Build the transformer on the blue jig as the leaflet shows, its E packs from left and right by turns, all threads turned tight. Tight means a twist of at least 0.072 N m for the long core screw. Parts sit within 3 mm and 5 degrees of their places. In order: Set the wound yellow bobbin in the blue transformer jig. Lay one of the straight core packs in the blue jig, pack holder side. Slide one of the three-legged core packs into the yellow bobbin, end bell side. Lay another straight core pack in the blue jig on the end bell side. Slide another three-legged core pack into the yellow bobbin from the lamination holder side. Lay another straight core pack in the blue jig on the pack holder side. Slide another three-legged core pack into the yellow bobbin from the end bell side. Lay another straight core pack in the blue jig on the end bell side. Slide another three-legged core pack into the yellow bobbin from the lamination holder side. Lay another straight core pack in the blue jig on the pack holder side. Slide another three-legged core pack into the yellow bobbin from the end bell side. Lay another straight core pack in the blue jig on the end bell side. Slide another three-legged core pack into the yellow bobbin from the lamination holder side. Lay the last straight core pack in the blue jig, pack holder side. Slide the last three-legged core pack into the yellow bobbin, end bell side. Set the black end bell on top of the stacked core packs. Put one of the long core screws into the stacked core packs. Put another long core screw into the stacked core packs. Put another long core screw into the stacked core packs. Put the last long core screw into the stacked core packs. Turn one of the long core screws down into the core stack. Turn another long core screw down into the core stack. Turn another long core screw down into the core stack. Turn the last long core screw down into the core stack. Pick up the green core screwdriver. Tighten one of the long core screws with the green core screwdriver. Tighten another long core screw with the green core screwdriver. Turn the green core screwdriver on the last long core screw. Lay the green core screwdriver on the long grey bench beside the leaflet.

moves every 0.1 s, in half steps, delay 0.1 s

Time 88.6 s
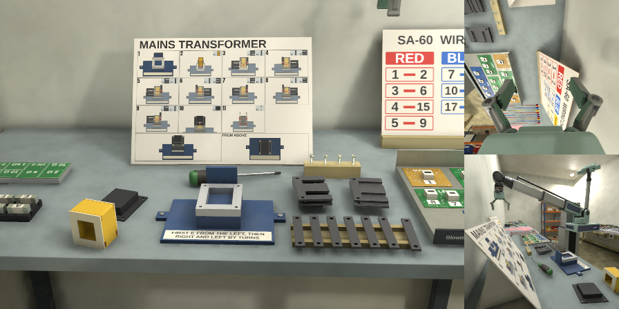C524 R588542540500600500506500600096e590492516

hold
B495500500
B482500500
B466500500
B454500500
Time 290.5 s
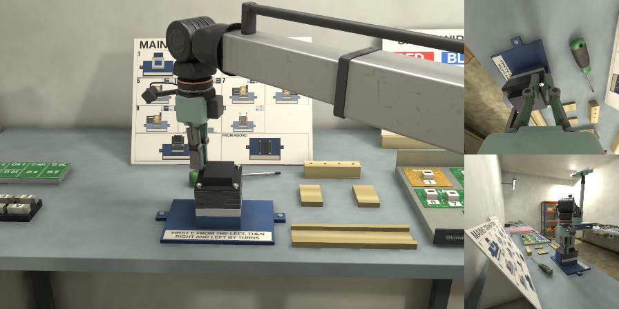C524 R483597467500600500522500598008e501541449

R503500510500610500500
R506500511500642500500
R508500510500654500500
R511500508500656500500
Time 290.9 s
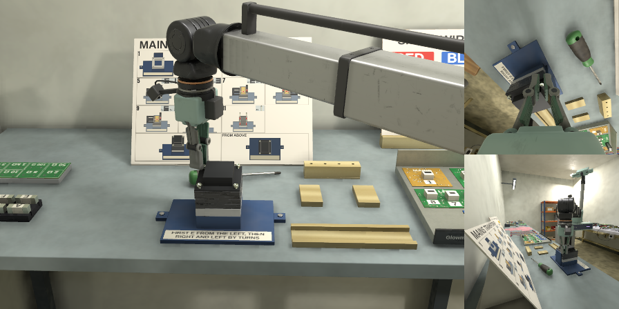C524 R484597468500600500565500576007e501541450

R512500505500656500500
R511498503500640500510
R505498502500558500505
R497498499500464500500
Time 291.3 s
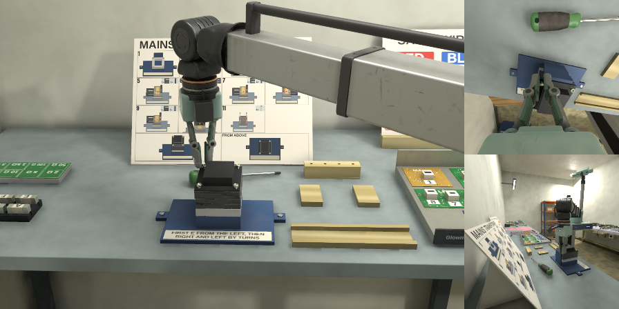C524 R486597469500600500600500503007e503541450

R492500498500390500500
R488500495500358500500
R489500492500346500500
R491500491500344500500
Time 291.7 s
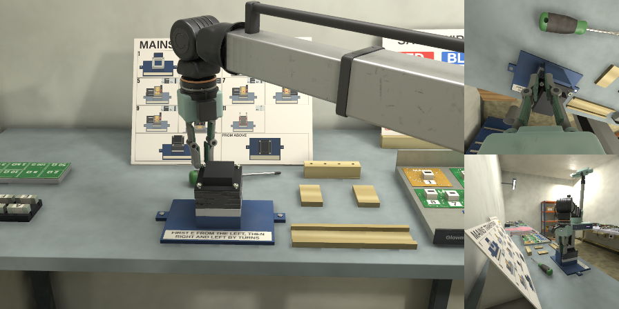C524 R485597468500600500583500555012e502541450

R494500489500344500500
R496500489500360500487
R497500495500442500500
R499500503500536500500
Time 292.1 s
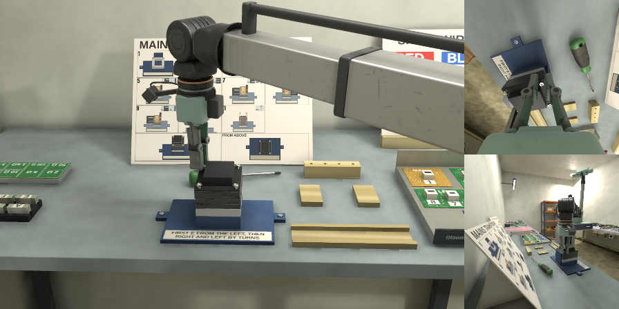C524 R484597467500600500523500597012e501541449

R503500510500610500500
R506500511500642500500
R508500511500654500500
R509500509500656500500
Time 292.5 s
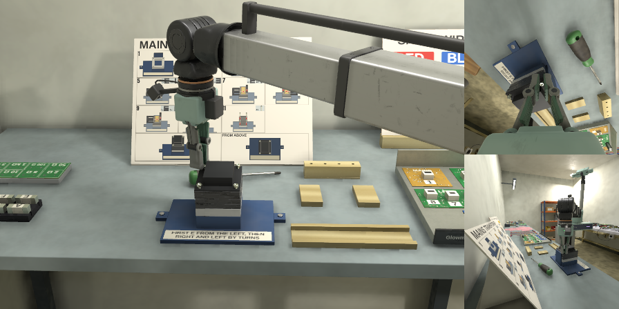C524 R484597468500600500565500576007e502541450

R512500505500658500500
R511500503500640500510
R505500502500558500505
R496500500502462499500
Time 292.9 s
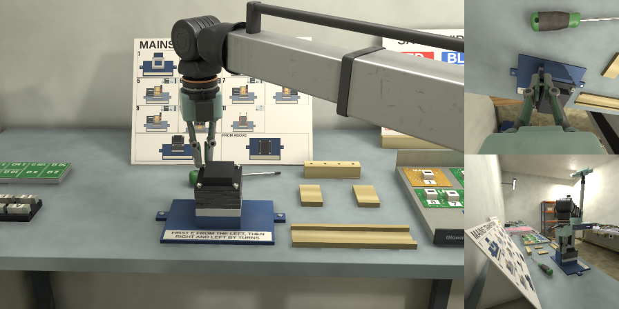C524 R486597468500600500600500510007e503541450

R490502499502390499500
R488500495500358500500
R489500492500348500500
R492500490500344500500
